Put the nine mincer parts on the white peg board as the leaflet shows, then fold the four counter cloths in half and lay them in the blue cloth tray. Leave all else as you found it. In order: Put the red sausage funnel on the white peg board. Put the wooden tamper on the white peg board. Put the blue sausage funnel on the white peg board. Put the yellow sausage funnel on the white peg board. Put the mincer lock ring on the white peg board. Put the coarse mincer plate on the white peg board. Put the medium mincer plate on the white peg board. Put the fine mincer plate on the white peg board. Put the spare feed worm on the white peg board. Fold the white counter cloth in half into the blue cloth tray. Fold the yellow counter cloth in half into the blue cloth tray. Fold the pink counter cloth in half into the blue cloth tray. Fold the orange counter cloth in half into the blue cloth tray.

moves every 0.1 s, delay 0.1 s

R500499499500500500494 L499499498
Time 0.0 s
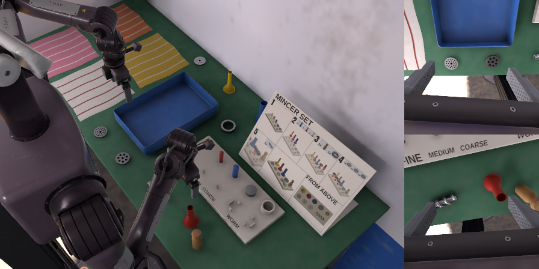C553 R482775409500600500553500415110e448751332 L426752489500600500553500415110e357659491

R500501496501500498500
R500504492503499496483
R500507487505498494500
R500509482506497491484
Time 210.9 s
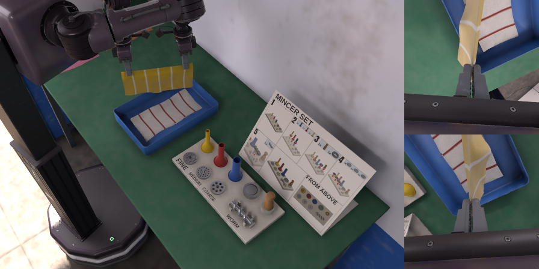C553 R481768533503598478481522596002e485662486 L427768524505598479519478404003e372683589

R508499488496490498500 L510501467495491499500
R507500489496490498500 L511500468495490499500e509517486
R507500488495490498500 L511500469495490499500
R506499489496490498500 L511500469495490499500
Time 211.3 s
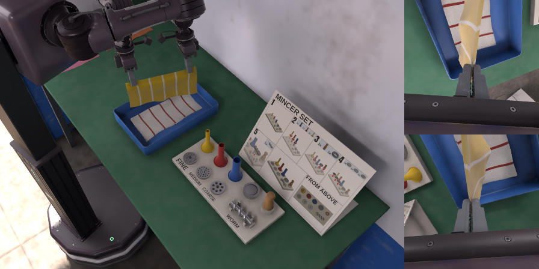C553 R484768528509596473467528590002e485660486 L433768510510596473532471410003e377689583

R506499489496490497500 L512500468495491498500
R506500488496490497500 L512501468495491498500
R505500488496490498500 L512500469495490498500
R505500487496490497500 L513500469496490498500
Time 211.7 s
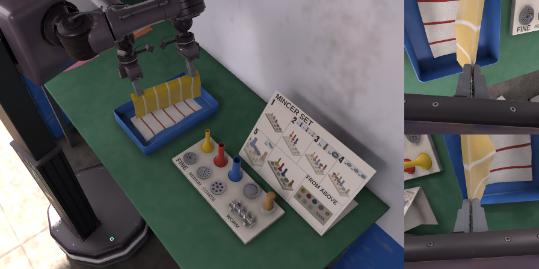C553 R487768522516594469455535582002e485659486 L439768497517593469544464418003e381694577

R504499489497491497500 L512500472496492498500
R503499490497493498500 L510500475496493498500e502517484
R502499492498494498500 L507500481497494498500e499519485
R501499495499495498500 L504500486498496499500e499514489
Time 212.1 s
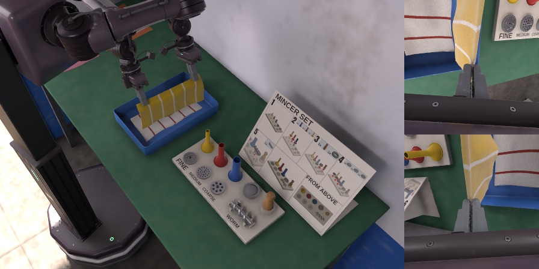C553 R490769517523591467447541574002e485658485 L445768486524591467553459426003e384700569

Re498498504 L501499491
L500499496499499500500
R499499501500500500500
hold
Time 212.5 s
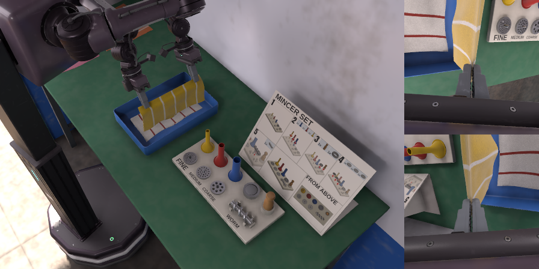C553 R490769516525591467445542572002e485657486 L446768484526591467555458428003e384703566

hold
L497500498
hold
hold
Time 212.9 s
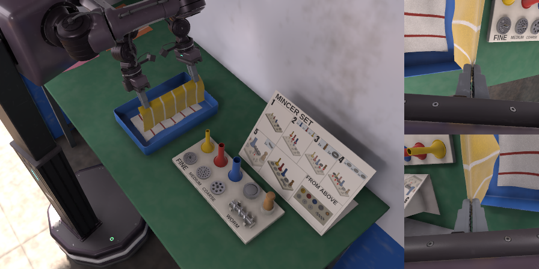C553 R490769516525591467445542572002e485657486 L446768484526591467555458428003e384704566

hold
hold
hold
hold
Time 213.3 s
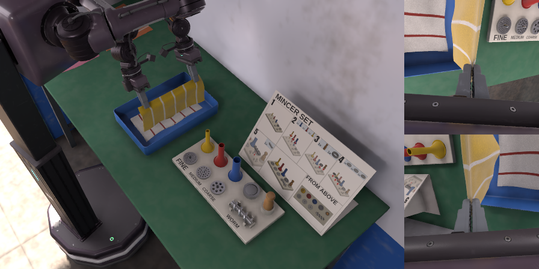C553 R490769516525591467445542572002e485657486 L446768484526591467555458428003e384704566

hold
R499502500 L498503498e498505498
R499506500 L498506498e496509496
R499509499 L499509498e495510496
R500511499 L499512498e494511495
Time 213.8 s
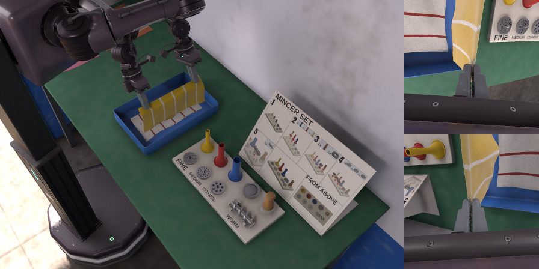C553 R490770516525591467445542572002e485658486 L446770484526591467555458428003e383706566

R500514499 L499515498e492515493
R500516500 L500516498e491517492
R499517500 L499517499
R497516501 L497517500
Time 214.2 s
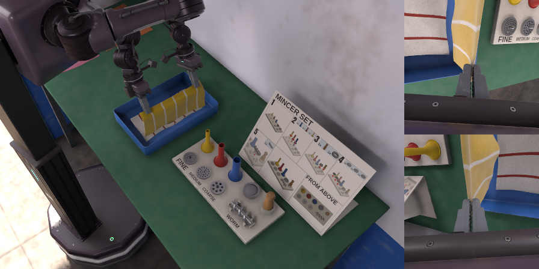C553 R491777516525591466445542572002e484662488 L447776483526591466555458428003e379712563

R495515504 L495516503
R494514507 L493515506
R493514509e495517509 L492515508
R492513509e495518508 L492514508
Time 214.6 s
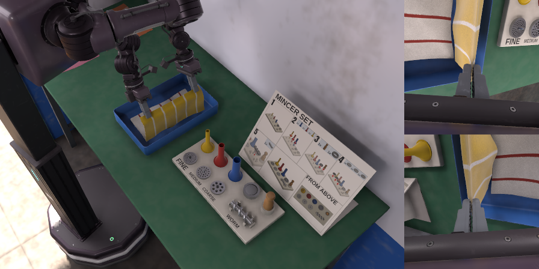C553 R489784517525591467445542572002e483668491 L446784485525591466555458428003e377715563

R492512509e494517509 L492513509
R492512509 L491512509
R491512509 L490512509
R491511510 L491512509
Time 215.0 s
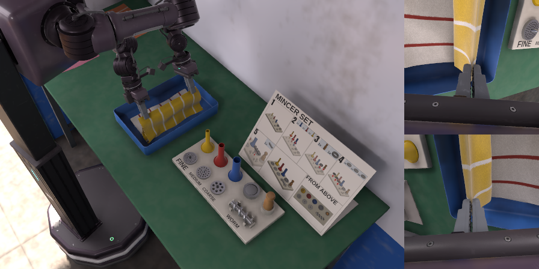C553 R486790521525591466445542572002e480675495 L442790489525591467555458428003e373716566

R491511511 L491512510
R491511511 L491511510
R491511510 L490512510
R491511510 L491512510
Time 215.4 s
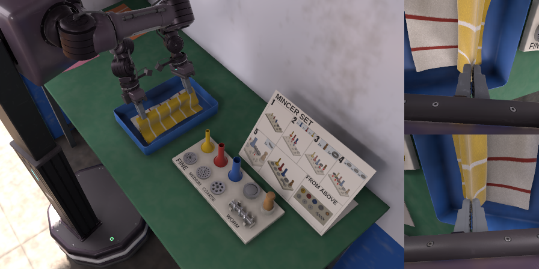C553 R483796526525591466445542572002e476679500 L439795493526591466555458428003e368718569

R491511510 L491512510e493499507
R491511510 L491511510
R491511510 L491511510
R491511510 L491512510
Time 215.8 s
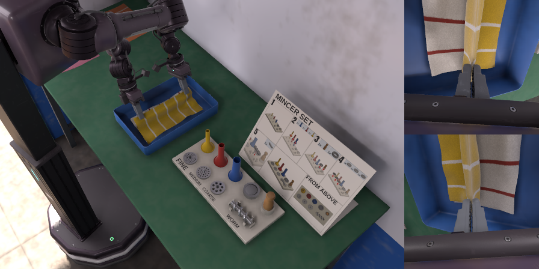C553 R479801531525591467445542572002e471684504 L436801498526591466555458428003e364718571

R491511510 L490512510
R492511510e486518506 L491511510
R492510509 L492510509
R493508507 L493509507
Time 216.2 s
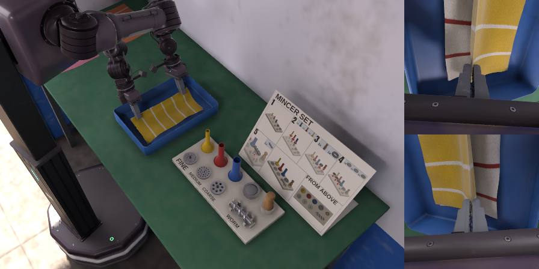C553 R475807535525591467445542572002e466691508 L432806503526591466555458428003e360719573

R495506505 L494507506
R496504504 L495504504
L497502501
R499500500
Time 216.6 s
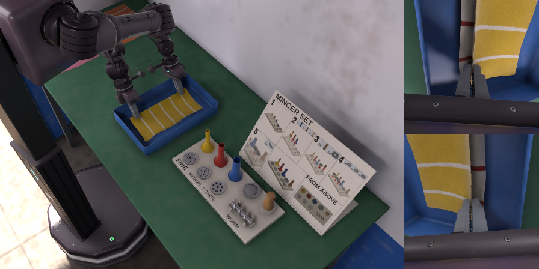C553 R473810538525591467445542572002e461694510 L430810506526591466555458428003e358719575

hold
hold
R499499499500500500516 L499499500500500500516
hold
hold
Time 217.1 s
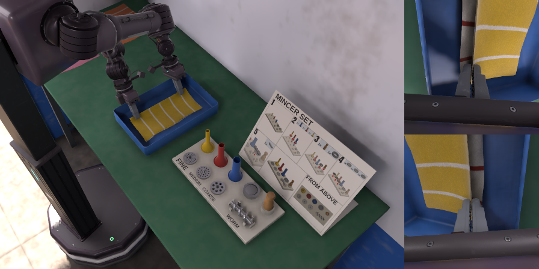C553 R473810538525591467445542572002e461695510 L430810506526591466555458428003e358720575

hold
hold
hold
hold
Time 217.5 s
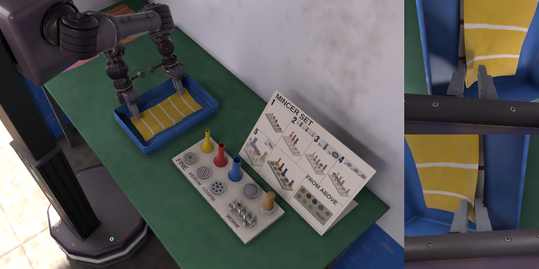C553 R473810538525591467445542572017e461695510 L430810506526591466555458428019e358720575

hold
hold
L499500499
hold
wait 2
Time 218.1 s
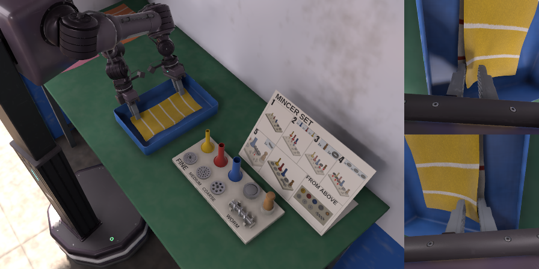C553 R473810538525591467445542572018e461695510 L430810506526591466555458428019e358720574

hold
hold
R499499500 L500500501
hold
R499499500 L500500501
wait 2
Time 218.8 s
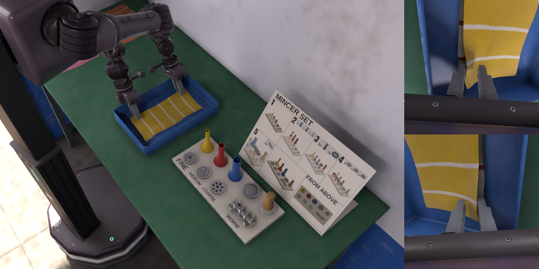C553 R473810539525591467445542572018e461695510 L430810506526591466555458428019e358720575

R498496500 L498496501
R497493501 L497493502
R497489503 L497490503e500494507
R496486504 L496487504e499492509
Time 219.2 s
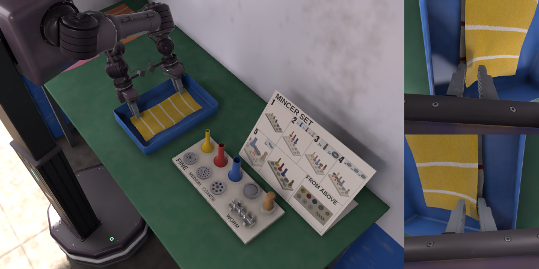C553 R473809539525591467445542572018e461694510 L429809507526591466555458428019e357719575

R495484505 L496484505
R494483505 L495483505
R495481505500500499500 L495482506
R495481505 L495482506
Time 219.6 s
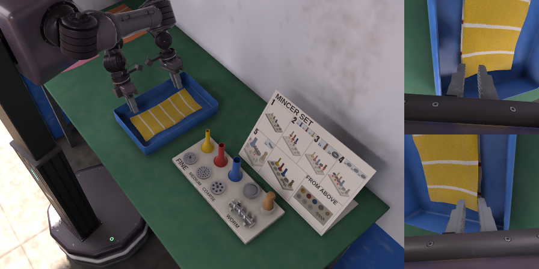C553 R471802542525591467445542572018e462690511 L428802509526591466555458428019e355716579

R495483505 L495484505
R495486504 L496486504
R496489502 L497489503
R497492501 L498492502
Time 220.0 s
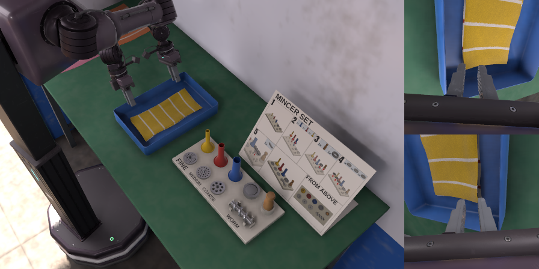C553 R469795544526591467445542572018e463686512 L426795512526591466555458428019e353714583

R498495500 L498496501
hold
hold
hold
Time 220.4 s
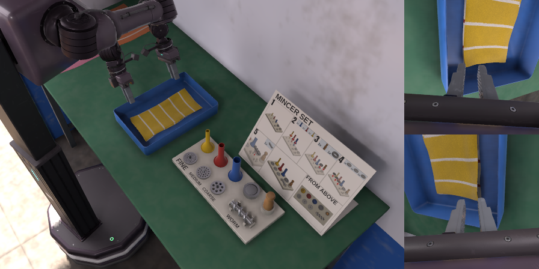C553 R468793545526591467445542572018e464684512 L425793512526591466555458428019e352713584

B501502504
B502507515
B504515531
R497499502 B506522545
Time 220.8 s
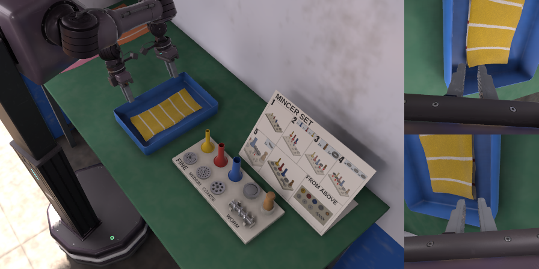C553 R466793549526591468443542570018e462684515 L424793515526591467558458430019e350713585

B507528556
B507532564
B507533568
B507532567
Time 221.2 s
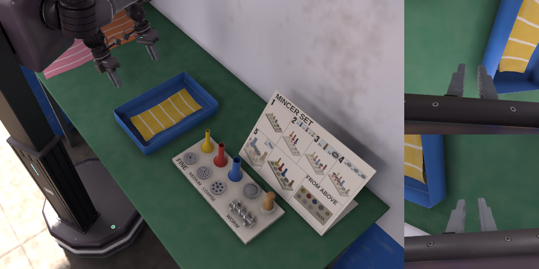C553 R442793578532591473431542559018e447685541 L407793538532591472569458441019e324713591

B507529561
B506525552
B505519539
B503511524
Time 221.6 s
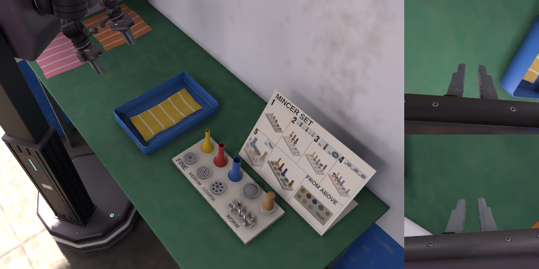C553 R415793601537591479422542546018e426684566 L388793554537590478578457455019e296713592

B501504509
hold
hold
hold
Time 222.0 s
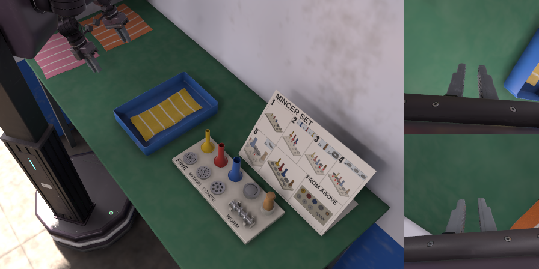C553 R412793603537591480420542544018e421684572 L386793556537591480580458457019e290713592

hold
hold
hold
hold
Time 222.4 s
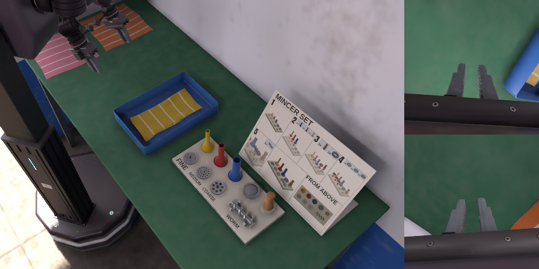C553 R411793604537591480420542543018e420685572 L385793556537591480580458457019e290713592

hold
hold
R499499499500503501500 L495499502500503501500
R497498500501506501500 L488498507501506501500
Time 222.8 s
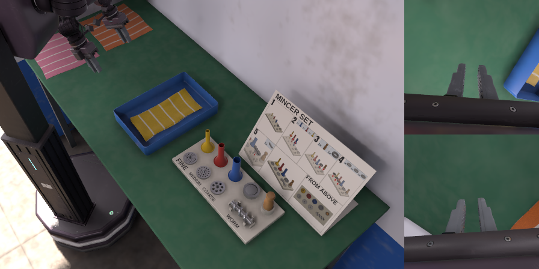C553 R412793603537591480421542544018e420685572 L385793556537591479579458456019e290713592

R497498501502509502500e498498502 L482498511502508502500
R496497501502511502503 L478498513502511502503
R494496502502513503500 L475497517502514503500
R493497501502515504504 L472497520503515503504
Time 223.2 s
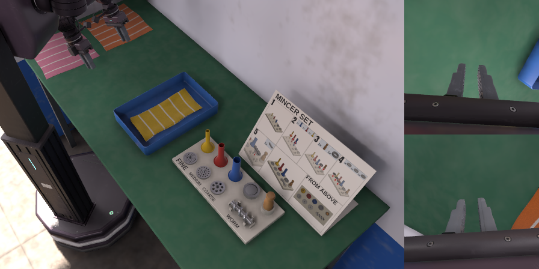C553 R410792604531592477427538556018e421684572 L377792562531592477573461444019e286709594

R494497500503516503500e502496500 L472497521503516503500
R493496499504516503500e504493501 L472497521503516504500
R491496499504516503500e506496499 L473497522503516503500
R491497498503516503503 L473497523503516503503
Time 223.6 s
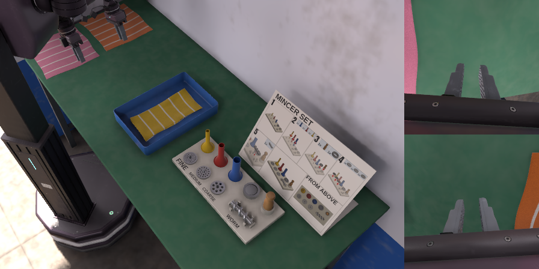C553 R407791605520595475441532574022e423682571 L364791572520595475559468426023e282702598

R490496497503516502500 L474497524504516503500e495482508
R489497497504515502500 L475497524504516502500e496482507
R489497497504515502500 L476497524504516502500
R487497496504516502500 L477497524504516502500
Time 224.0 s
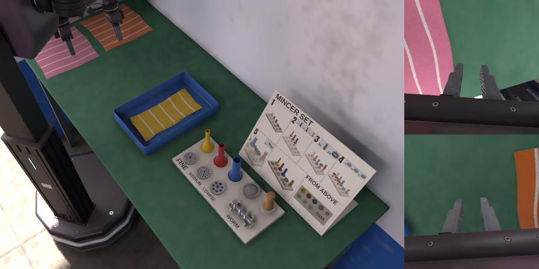C553 R402790605511597477460526588025e428682569 L353790583511596476539474412026e278695601

R486498495504516501500 L477498523504516502500
R486498494504516501504 L478498524504515501504
R484498494504516501500 L478498524504515501500
R483498494504516501505 L479498524504516501505
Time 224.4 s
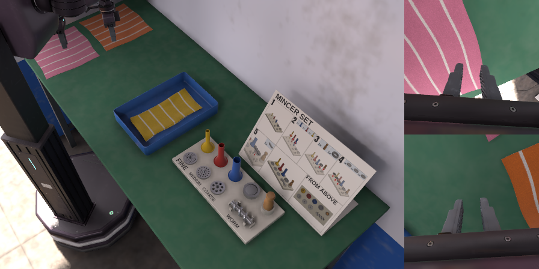C553 R396789603504598481483519597025e433683567 L343789594504598480517480404026e275689602

R481499493503516501500 L480499523504516500500
R481499493503516500500 L480500523504516500507
R479500492503516500500 L481500523504516500500e496488502
R478500492503516500503 L482500521504516500500
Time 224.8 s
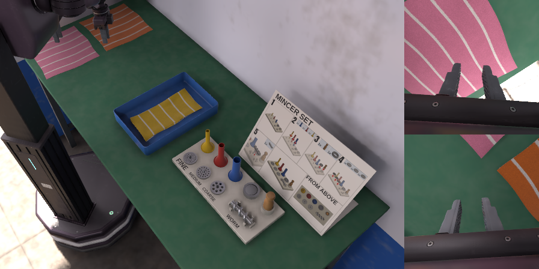C553 R387789600499599486508514599030e435686565 L333789604499599485492485401033e271685603

R477500491503516499500 L483500521503516500500
R476501491503516499500 L483500521503516499500
R475501492503516499500 L484500521503516499500
R473501492503516499503 L485501521503516499504
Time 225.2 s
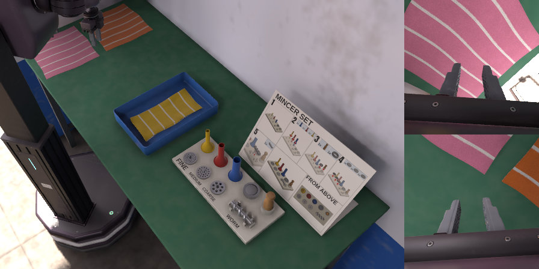C553 R377790597497600491533510594033e434690564 L326790614497600491468490406033e269680603

R473501492503516499500 L486501520503516499500
R472501492503516499500 L487501519503516499506
R472501494503516499500e481507506 L488501519503516498500
R471502494503516498504 L489501518503516498503
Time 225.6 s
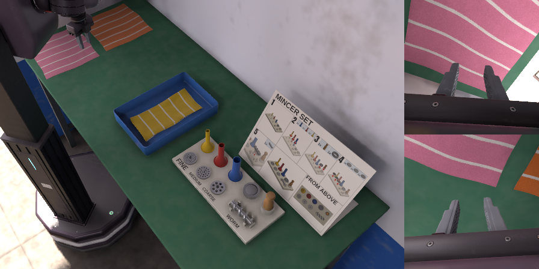C553 R364790594497600496555505583036e428695565 L319790624497600496445495416039e266678603

R471503494502516498500 L489502517503516498500
R471504494502516499506 L491504516502516498506e502497501
R474508494502514499500 L493508513502514499500e507499503
R479511495501512499504 L497511510501512499503
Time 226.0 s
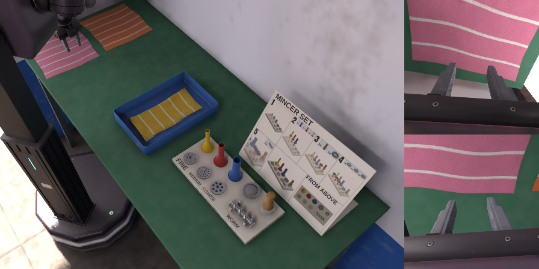C553 R351792592499600500574501567046e418699567 L314792632500600499426499432047e264676602

R485512496500509500500 L498511506501509500500
R490509497500506500500 L499508503501506500500
R496505498 L500504501500503500500
hold
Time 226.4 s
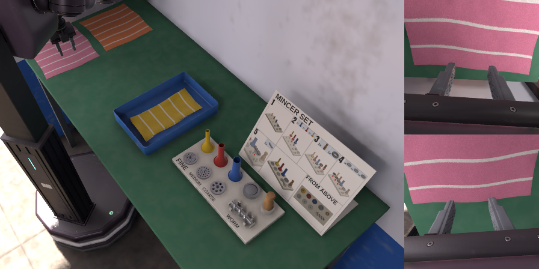C553 R345797591500600500582500558050e410703567 L313797635500600500419500442050e267677603

hold
R501499498
hold
hold
hold
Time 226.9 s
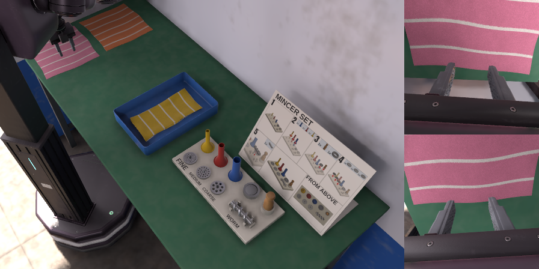C553 R345797591500600500581500558050e410703566 L313797635500600500418500442050e267678603

R502499499 L501499498
hold
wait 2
R500503498 L501503499
R500508498 L500507499
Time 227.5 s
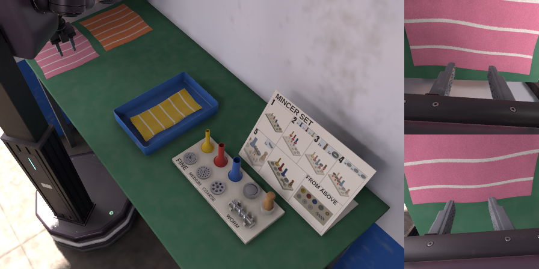C553 R345797591500600500581500558050e410703566 L313797635500600500418500442050e267678603

R500512499 L500511498
R500515499 L500515498
R499518498 L499518499
R499520498 L499520498
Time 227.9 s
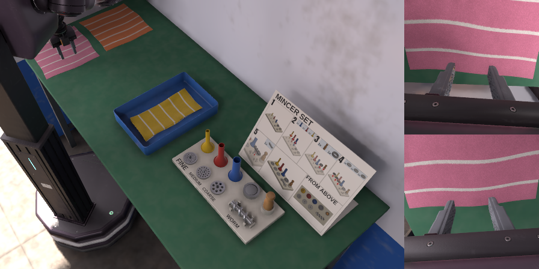C553 R345803591500600500581500558050e408705565 L313802635500600500419500442050e269681603

R499519499 L500518498
R500516499 L500516498
R500512498501500501500 L500512499
R500508498 L500508499
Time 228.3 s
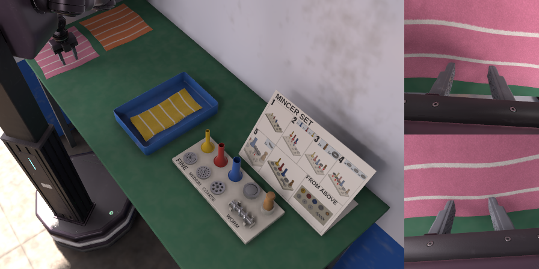C553 R344811591501600500581500558050e405709564 L313811634500600500418500442050e272687603

R501504499 L501504498
R500501499500500500500
hold
hold
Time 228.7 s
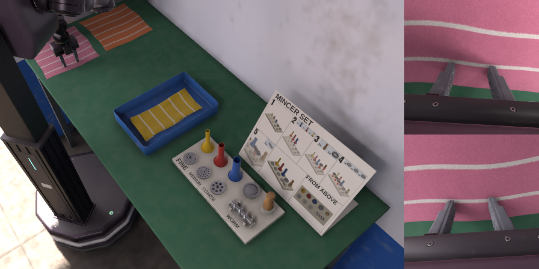C553 R344814591500600500581500558050e404710563 L313814634500600500418500442050e274688602

hold
R501500499 L500500499
L500501499
R501501499 L501502498
L501503498
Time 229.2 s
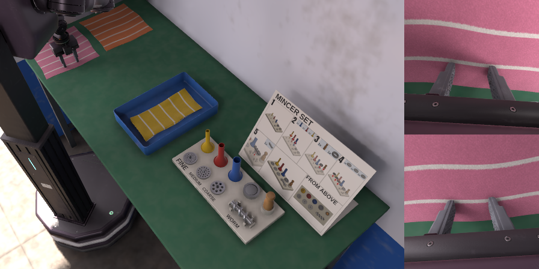C553 R344814590500600500581500558050e404710563 L313814635500600500419500442050e274689602

R501501498 L500503498
hold
R501501499
R501502499 L500502498
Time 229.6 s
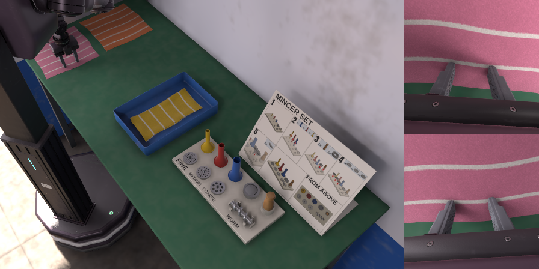C553 R344814590500600500582500558050e404710563 L313814635500600500419500442050e274689602

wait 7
R501502499500500500490 L500502498500500500492
R501501499500500500490
R501502499500500500490 L500502498500500500491
hold
hold
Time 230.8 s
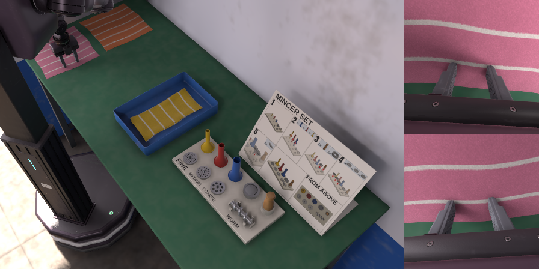C553 R344814591500600500581500558050e404710563 L313814635500600500419500442042e274689602

R501501499500500500503
R501502499500500500495 L500503498500500500494
hold
L500502498
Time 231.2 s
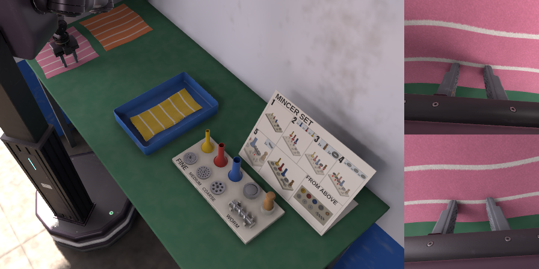C553 R344814591500600500581500558044e403710563 L313814635500600501419500442037e274689602

hold
R501500499 L501499499
hold
L500500499500500500503
